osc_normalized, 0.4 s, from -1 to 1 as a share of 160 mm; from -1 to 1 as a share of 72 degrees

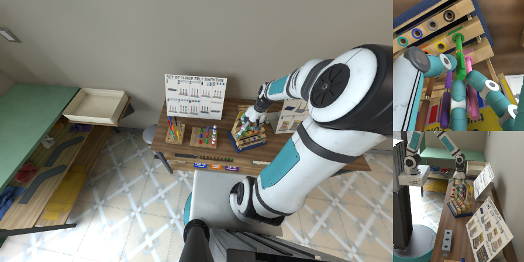R 463 -64 200, 1 1 -100, 85 53 1, 18, tips 0 -17 146, 108 -35 134, 10 14 146, -10 14 146, -105 -34 136. Base. Camera 9 193 844, 51 5 -86, 10 -99 0

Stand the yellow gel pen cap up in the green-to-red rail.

[0.000, -0.002, 0.010, 0.000, 0.000, 0.000, 0.76, 0.000, 0.000, 0.000, 0.000, 0.000, 0.000, 0.000, 0.000, 0.000, 0.000, 0.000, 0.000, -0.024, -0.007, -0.020, 0.000, 0.000, 0.000]
